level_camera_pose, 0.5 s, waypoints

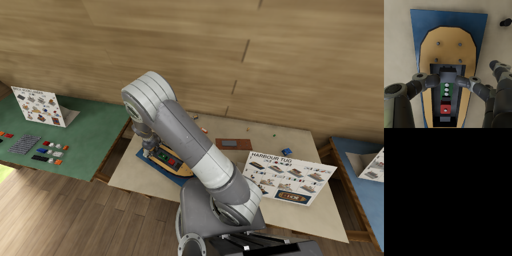R -248 840 405, 1 100 2, 54 -2 84, 28, tips 0 -27 158, 30 95 176, 0 24 161, -30 95 176. Base. Camera 926, 0 82 57, 100 0 0
R438710351501600502554498584028t500500500i500500500m500500500r500500500 B500500500

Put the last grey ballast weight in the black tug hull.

R438715351501600502554498584013t500506497i500501500m500489496
